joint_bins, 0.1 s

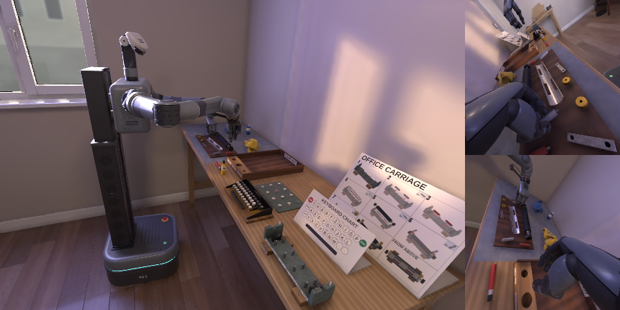R joints 58 83 -56 119 99 -50 -12, 548 -184 184, 1 -1 -100, 51 86 0, 24, tips 17 27 124, 25 67 124, 6 67 124, -13 40 67. L joints 13 64 -16 103 94 -70 -54, 512 320 40, 0 1 -100, -32 95 1, 9, tips 17 -33 123, 25 -59 125, 6 -59 124, -13 -41 59. Torso joints 636. Base. Camera 221 -1357 630, 25 88 -41, 97 -25 5

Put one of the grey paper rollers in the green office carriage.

129 115 128 123 132 121 111 64 128 128 128 128 128 128 128 128 128 128 128 128 130 133 135 134 132 124 139 0 128 128 128 128 128 128 128 128 128 128 128 128 128 128 128 128
